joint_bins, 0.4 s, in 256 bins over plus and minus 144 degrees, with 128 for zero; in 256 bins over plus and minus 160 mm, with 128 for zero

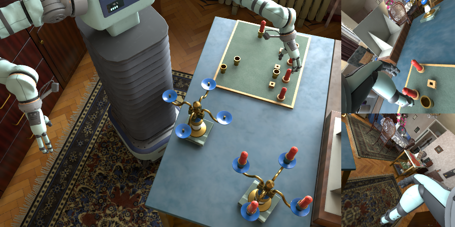R joints -29 90 31 125 84 -80 81, 360 -470 337, 1 0 -100, 90 -43 1, 81, tips 12 -8 104, 17 86 105, 4 87 105. L joints 20 44 1 75 68 -71 12, 518 470 138, -1 -2 -100, -100 3 1, 68, tips 13 1 104, 20 -79 105, 5 -79 105. Torso joints 353. Base. Camera 986 -366 1258, -44 24 -87, 57 82 -6

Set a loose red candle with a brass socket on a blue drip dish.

128 128 128 128 128 128 128 255 128 128 128 128 128 128 128 128 128 129 127 128 121 128 132 122 216 128 128 128 128 128 128 128 128 128 128 128 128 128
